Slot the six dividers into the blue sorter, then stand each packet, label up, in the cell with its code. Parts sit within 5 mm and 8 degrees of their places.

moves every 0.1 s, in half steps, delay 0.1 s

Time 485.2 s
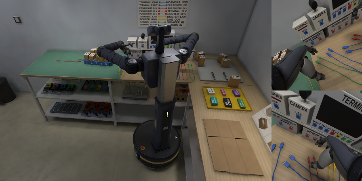C538 R552729708474597506516499599066t515506624i524588626m506588625r490540566l478539559e637666661 L477729696522597496483500401086t515504624i524402625m506403626r490460566l479460559e423669604

hold
R507486500 Lt500501500i500499500m500499499
R516468500502502499500
R531442500502506499500
R540420501501508497500 Lm500499500
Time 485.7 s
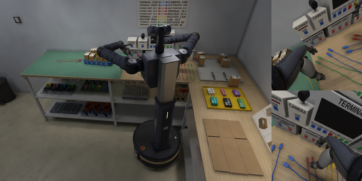C538 R555722708475597507518498598066t515506624i524588626m506588625r490540566l478539559e640664658 L477729696523597496483500401088t515505624i524401625m506402625r490460566l479460559e423669604

R548408501502508496500e532466469
R549404500502508496500
R551404499502508496500
R554404500502508496500
R561412500502510496500
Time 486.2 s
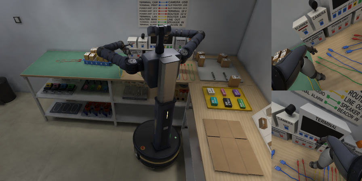C538 R569697708478597511525495597066t515506624i524588626m506588625r490540566l478539559e649657650 L477729696523597496483500401089t515505624i524401625m506401625r490460566l479460559e423669604

R569422498502512496500
R581440498503514493500e535496462
R592458498505516492500e540504457
R601478497505518492500l500500501
R606492497504518491500
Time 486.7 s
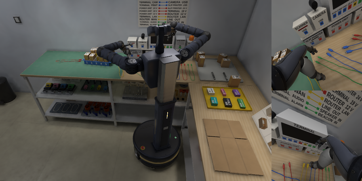C538 R591683708485597517537490592066t515506624i524588626m506588625r490540566l478539559e659658639 L477729696523597496483500401089t515505624i524401625m506401625r490460566l479460559e423669604

R608498500504518491500
R608498504504520491500
R607498507504520491500
R606496508502518492500
R607496510502518492500
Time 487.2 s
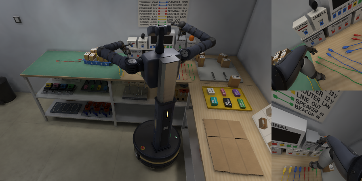C538 R621682709496598521552484584066t515506624i524588626m506588625r490540566l478539560e668668629 L477729696523597496483500401089t515505624i524401625m506401625r490460566l479460559e423669604

R608498512502516492500
R607498514502516492500
R606498517503516493500
R606498517503516493500
R607498514502514492500
